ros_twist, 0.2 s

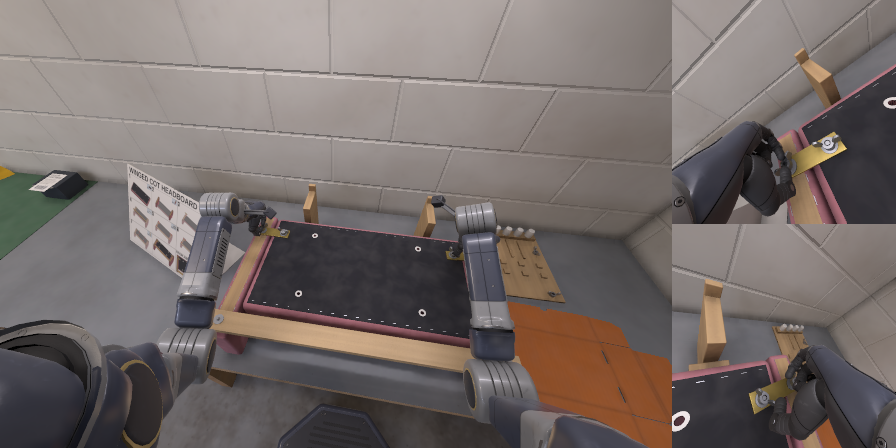R 586 -281 188, 0 0 -100, 71 -70 0, 17, tips 17 24 106, 17 70 108, 6 44 74, -10 40 66, -21 39 60. L 590 329 162, 1 0 -100, -100 -6 -1, 4, tips 18 -33 106, 19 -59 108, 7 -45 63, -10 -43 56, -22 -42 50. Base. Camera 112 13 769, 66 10 -75, 16 -99 0

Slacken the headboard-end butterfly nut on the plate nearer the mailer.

right_twist: {linear: {x: -0.006, y: 0.044, z: -0.006}, angular: {x: -0.01, y: 0.00, z: 0.67}}
right_gripper: {position: 0.018}
right_thumb: {thumb_x: 0.000, thumb_y: 0.000, thumb_z: 0.000}
right_index: {index_x: 0.000, index_y: 0.000, index_z: 0.000}
right_middle: {middle_x: 0.000, middle_y: 0.000, middle_z: 0.000}
right_ring: {ring_x: 0.000, ring_y: 0.000, ring_z: 0.000}
right_little: {little_x: 0.000, little_y: 0.000, little_z: 0.000}
left_twist: {linear: {x: 0.000, y: 0.000, z: 0.000}, angular: {x: 0.00, y: 0.00, z: 0.00}}
left_gripper: {position: 0.000}
left_thumb: {thumb_x: 0.000, thumb_y: 0.000, thumb_z: 0.000}
left_index: {index_x: 0.000, index_y: 0.000, index_z: 0.000}
left_middle: {middle_x: 0.000, middle_y: 0.000, middle_z: 0.000}
left_ring: {ring_x: 0.000, ring_y: 0.000, ring_z: 0.000}
left_little: {little_x: 0.000, little_y: 0.000, little_z: 0.000}
cmd_vel: {linear: {x: 0.000, y: 0.000}, angular: {z: 0.00}}
